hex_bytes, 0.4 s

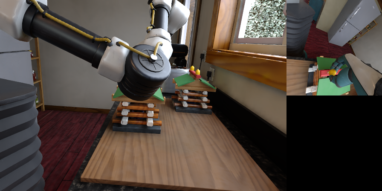R 6 109 712, 0 100 0, -84 0 54, 13, tips 15 34 124, 24 63 125, 6 61 125, -10 43 56, -22 41 51. Base. Camera 366, 2 28 96, 100 -6 0

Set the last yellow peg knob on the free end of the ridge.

82B83984880A7FF7B3FFF800800800800800800800800800800800800800800800800800800
